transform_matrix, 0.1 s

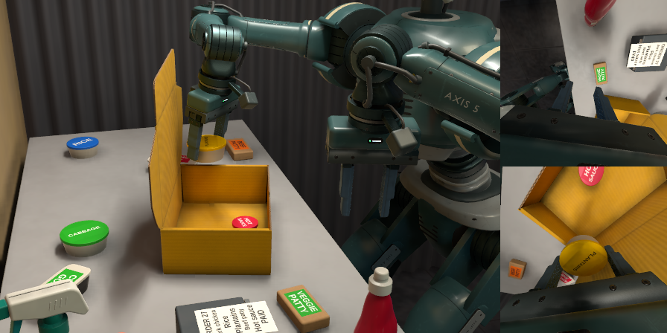R 412 -146 140, 12 -15 -98, 81 59 1, 76. L 339 287 202, -2 -6 -100, 90 -44 1, 40. Base. Camera 768 888 577, -36 -84 -40, -92 40 0
right matrix: -0.576 0.808 0.124 0.412 0.793 0.589 -0.155 -0.146 -0.198 0.009 -0.980 0.140; gripper: 0.076
left matrix: 0.436 0.899 -0.021 0.339 0.898 -0.437 -0.057 0.287 -0.061 0.006 -0.998 0.202; gripper: 0.040
base: 0.000 0.000 0.000

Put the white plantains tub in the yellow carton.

right matrix: -0.576 0.808 0.124 0.440 0.793 0.589 -0.155 -0.096 -0.198 0.009 -0.980 0.131; gripper: 0.073
left matrix: 0.437 0.899 -0.022 0.339 0.898 -0.437 -0.058 0.287 -0.062 0.006 -0.998 0.202
